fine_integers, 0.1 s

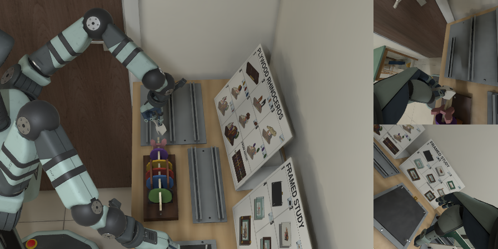R 454 -309 258, 0 0 -100, 100 0 0, 81, tips 13 -10 103, 18 89 104, 3 90 105, -11 90 102. L 474 215 153, 26 -23 -94, 77 -54 35, 0, tips 13 -33 104, 14 -49 105, 5 -37 58, -8 -34 52. Base. Camera 473 -968 1522, 5 65 -76, 100 -7 1
45439,-30864,25787,-22200,-22202,8,8060,1252,-1034,10330,1776,8897,10428,330,8961,10529,-1055,8988,10218,47388,21504,15268,24936,12820,1852,0,1284,-3291,10442,1365,-4862,10534,533,-3703,5845,-810,-3413,5198,0,0,0

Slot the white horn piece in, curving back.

45448,-30848,25787,-22206,-22207,5,8060,1251,-1032,10330,1776,8896,10428,329,8961,10529,-1056,8987,10219,46654,21032,15459,23680,14756,2315,34,1353,-3713,10301,1414,-4489,10356,530,-3698,5828,-813,-3414,5189,-10,-1,0
